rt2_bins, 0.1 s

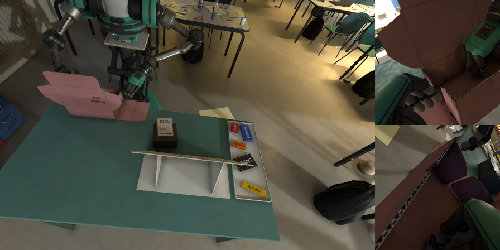R 572 -46 796, 27 2 -96, -6 100 1, 0, tips 9 42 122, 21 40 122, 3 52 126, -12 51 122, -27 53 109. L 462 128 853, 18 -44 -88, -93 20 -29, 58, tips 15 -10 124, 21 -84 126, 4 -83 125, -12 -84 122, -28 -86 109. Base. Camera 1220 448 1557, -62 6 -78, -7 99 13

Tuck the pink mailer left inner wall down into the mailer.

0 128 128 128 128 128 128 255 128 128 128 128 128 128 128 128 128 128 128 128 128 128 128 124 134 126 129 121 130 90 128 127 128 128 130 128 128 129 128 128 129 128 127 127 128 128 128 128
